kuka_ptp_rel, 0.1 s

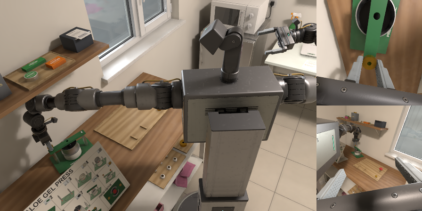R joints 48 66 -7 126 -47 49 -107, 375 -234 556, -4 99 -15, 92 10 38, 110. L joints 61 91 -106 28 -66 39 164, 100 888 158, -1 0 -100, -78 -63 1, 29. Torso joints 847. Base. Camera -723 218 1156, 74 6 -66, 2 -100 -7

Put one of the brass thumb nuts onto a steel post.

R: PTP_REL {A1 0.16, A2 -0.08, A3 -0.15, A4 -0.05, A5 -0.09, A6 -0.06, A7 -0.04}
L: PTP_REL {A1 -0.15, A2 -0.20, A3 -0.10, A4 -0.32, A5 0.04, A6 0.27, A7 -0.03}
L: GRIP(20.8)
